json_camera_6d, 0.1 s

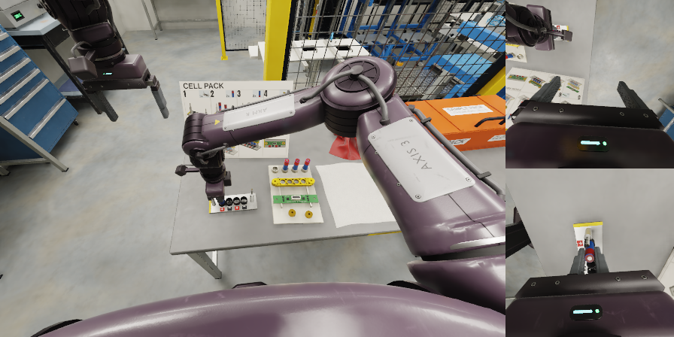R -109 90 627, 0 60 80, -11 -79 60, 17. L -271 -131 448, 0 60 80, -100 8 -6, 110. Base. Head -6 53. Camera 623, 0 -60 -80
{"right": {"position": [-0.109, 0.090, 0.627], "rotation": [-0.994, 0.084, -0.065, -0.106, -0.793, 0.600], "gripper": 0.017}, "left": {"position": [-0.271, -0.131, 0.448], "rotation": [0.098, 0.793, -0.601, -0.995, 0.077, -0.060], "gripper": 0.110}, "base": [0.000, 0.000, 0.000], "head": [-0.099, 0.919]}

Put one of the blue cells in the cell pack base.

{"right": {"position": [-0.109, 0.088, 0.624], "rotation": [-0.994, 0.084, -0.066, -0.106, -0.793, 0.599], "gripper": 0.000}, "left": {"position": [-0.271, -0.131, 0.448], "rotation": [0.098, 0.794, -0.600, -0.995, 0.077, -0.061], "gripper": 0.110}, "base": [0.000, 0.000, 0.000], "head": [-0.098, 0.919]}
